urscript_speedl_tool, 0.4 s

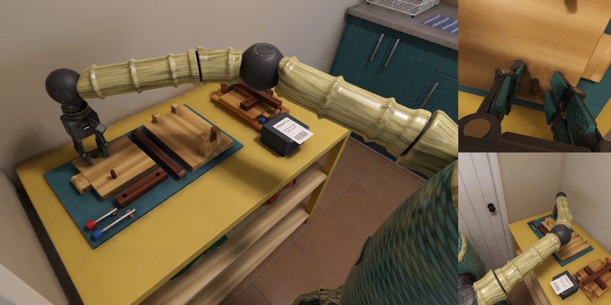R -380 620 593, 0 100 0, -70 0 -71, 40. Base. Camera 670, 3 71 70, 100 -4 0

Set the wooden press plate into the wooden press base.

speedl(in_tool([-0.001, 0.001, 0.001, 0.00, 0.00, 0.00]), a=5)
rq_move(255)
set_base([0.000, 0.000, 0.000])
